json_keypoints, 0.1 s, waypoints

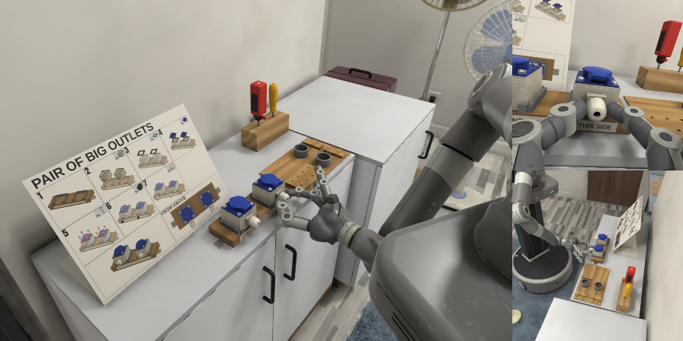R 575 73 52, 91 42 1, 42 -90 10, 23, tips 0 -25 176, 30 121 160, 0 21 179, -30 120 162. Base. Camera -88 411 674, 76 -29 -58, -36 -93 -1
{"arm": {"points": [466.5, 21.9, 51.3, 566.3, 91.8, 49.9, 584.3, 53.3, 54.2], "thumb": [0.0, -25.5, 176.3], "index": [30.3, 121.1, 160.3], "middle": [0.0, 20.5, 179.3], "ring": [-30.3, 119.5, 161.6]}, "base": [0.0, 0.0, 0.000]}

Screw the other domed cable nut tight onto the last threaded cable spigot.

{"arm": {"points": [467.1, 18.9, 49.9, 565.1, 91.8, 44.2, 584.2, 52.4, 60.3], "thumb": [0.0, -28.2, 175.9], "index": [30.3, 123.4, 158.7], "middle": [0.0, 23.0, 178.9], "ring": [-30.3, 122.1, 160.1]}, "base": [0.2, 0.0, 0.000]}
